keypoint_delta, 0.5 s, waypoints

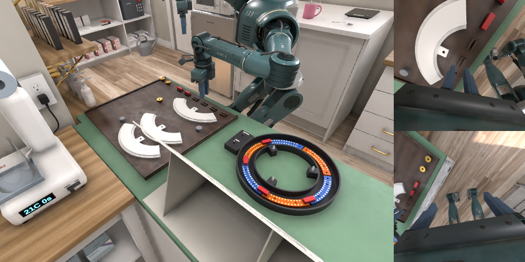R -79 325 1159, 0 100 0, -4 0 100, 110. L 4 488 808, 0 100 1, 52 -1 85, 20. Base. Camera 559, -3 65 76, 100 5 0

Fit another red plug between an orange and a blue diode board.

R500500500500501500500501500 L427509588510500497486500506 B500500500
